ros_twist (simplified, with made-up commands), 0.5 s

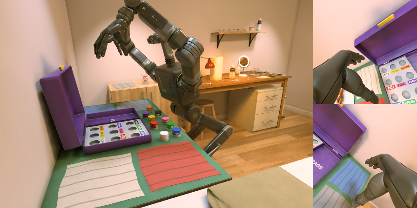R 447 -138 388, 0 0 -100, 100 0 0, 96, tips 15 -12 123, 21 106 124, 4 106 125, -13 107 122, -28 104 102. L 553 297 407, 0 0 -100, -100 0 0, 96, tips 15 12 123, 21 -106 124, 4 -106 125, -13 -107 122, -28 -104 102. Base. Camera 750 1097 440, -42 -85 -31, -89 45 -4

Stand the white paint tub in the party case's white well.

right_twist: {linear: {x: -0.003, y: 0.003, z: 0.002}, angular: {x: 0.00, y: 0.00, z: 0.00}}
right_gripper: {position: 0.096}
right_thumb: {thumb_x: 0.000, thumb_y: 0.000, thumb_z: 0.000}
right_index: {index_x: 0.000, index_y: 0.000, index_z: 0.000}
right_middle: {middle_x: 0.000, middle_y: 0.000, middle_z: 0.000}
right_ring: {ring_x: 0.000, ring_y: 0.000, ring_z: 0.000}
right_little: {little_x: 0.000, little_y: 0.000, little_z: 0.000}
left_twist: {linear: {x: -0.004, y: 0.002, z: 0.001}, angular: {x: 0.00, y: 0.00, z: 0.00}}
left_gripper: {position: 0.096}
left_thumb: {thumb_x: 0.000, thumb_y: 0.000, thumb_z: 0.000}
left_index: {index_x: 0.000, index_y: 0.000, index_z: 0.000}
left_middle: {middle_x: 0.000, middle_y: 0.000, middle_z: 0.000}
left_ring: {ring_x: 0.000, ring_y: 0.000, ring_z: 0.000}
left_little: {little_x: 0.000, little_y: 0.000, little_z: 0.000}
cmd_vel: {linear: {x: -0.067, y: 0.182}, angular: {z: -0.091}}
